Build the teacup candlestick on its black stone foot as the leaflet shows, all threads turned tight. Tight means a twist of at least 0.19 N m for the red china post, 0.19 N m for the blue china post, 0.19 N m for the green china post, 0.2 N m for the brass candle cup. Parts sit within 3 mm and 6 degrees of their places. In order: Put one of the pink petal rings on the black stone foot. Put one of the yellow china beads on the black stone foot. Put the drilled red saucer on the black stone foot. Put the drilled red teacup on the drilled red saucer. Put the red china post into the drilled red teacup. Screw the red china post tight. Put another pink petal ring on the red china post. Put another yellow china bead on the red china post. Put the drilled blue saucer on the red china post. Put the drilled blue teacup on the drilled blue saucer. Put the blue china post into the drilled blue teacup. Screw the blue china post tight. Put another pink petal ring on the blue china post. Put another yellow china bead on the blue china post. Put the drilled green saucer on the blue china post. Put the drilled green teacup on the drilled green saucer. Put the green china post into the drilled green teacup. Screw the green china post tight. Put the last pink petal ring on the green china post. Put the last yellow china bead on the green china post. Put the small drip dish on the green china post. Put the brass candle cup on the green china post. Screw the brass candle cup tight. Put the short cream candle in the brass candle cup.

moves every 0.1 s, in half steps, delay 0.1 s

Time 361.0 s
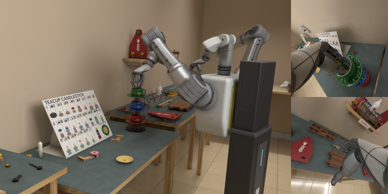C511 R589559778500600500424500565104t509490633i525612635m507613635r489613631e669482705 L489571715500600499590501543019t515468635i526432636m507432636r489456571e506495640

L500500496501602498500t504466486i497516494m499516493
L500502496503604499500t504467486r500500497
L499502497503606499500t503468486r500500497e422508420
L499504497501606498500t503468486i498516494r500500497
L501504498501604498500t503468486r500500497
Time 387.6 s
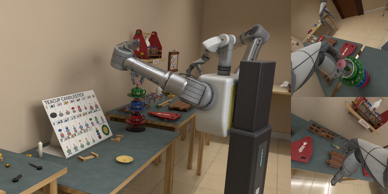C511 R589559778500600500424500565104t509490633i525612635m507613635r489613631e669482705 L488565716500600499421499439033t514475634i526426635m507425635r489454560e469522617

L502524496t501482496
L502514496t501482496
L500506496t501482496
Lt502482496i498509498
Lt501482496
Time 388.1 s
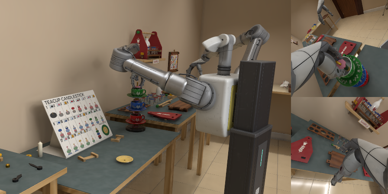C511 R589559778500600500424500565104t509490633i525612635m507613635r489613631e669482705 L488570716500600499421499439033t514475634i526426635m507425635r489454560e468523616

Lt501482496
Lt501491498i499505499m500504499
Lt500501500i501500500m500501500
Lm500499500
Li500499500
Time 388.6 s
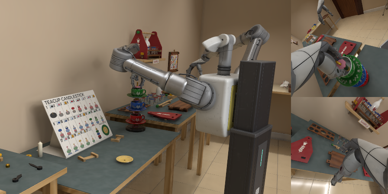C511 R589559778500600500424500565104t509490633i525612635m507613635r489613631e669482705 L488570716500600499421499439034t514475634i526425635m507424635r489454560e468523616

Lt500501500m500499500
Li499499500m500499500
L501490498t499505500i500495500m500495500r500500501
L501472498t499506500i500491500m500492500r500502505
L502450496500498500500i500493500m500494500r500501506
